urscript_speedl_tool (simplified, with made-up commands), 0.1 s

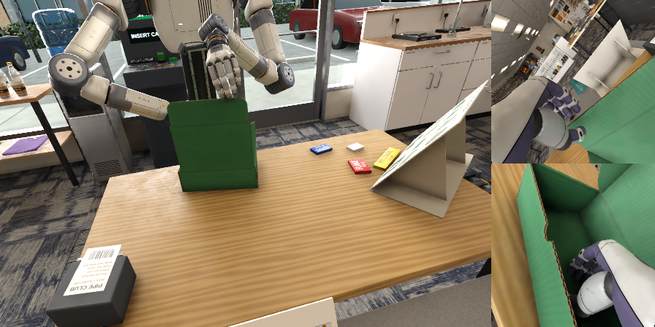R -174 510 805, 2 100 -3, 74 -4 -67, 29, tips 15 25 124, 21 69 125, 4 69 126, -12 69 121, -27 71 109. L -71 207 691, 22 90 -37, 1 37 93, 22, tips 15 -28 125, 21 -64 126, 4 -66 126, -12 -66 122, -28 -68 109. Base. Camera 528, -4 53 85, 100 7 0

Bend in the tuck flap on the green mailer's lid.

right: speedl(in_tool([0.000, 0.000, 0.000, 0.00, 0.00, 0.00]), a=5)
right: rq_move(146)
right: set_thumb([0.000, 0.000, 0.000])
right: set_index([0.000, 0.000, 0.000])
right: set_middle([0.000, 0.000, 0.000])
right: set_ring([0.000, 0.000, 0.000])
right: set_little([0.000, 0.000, 0.000])
left: speedl(in_tool([0.015, 0.035, 0.066, 0.00, 0.00, 0.00]), a=5)
left: rq_move(204)
left: set_thumb([0.004, -0.036, -0.005])
left: set_index([0.000, 0.019, -0.003])
left: set_middle([0.000, 0.000, 0.000])
left: set_ring([0.000, 0.000, 0.000])
left: set_little([0.000, 0.000, 0.000])
set_base([0.000, 0.000, 0.00])
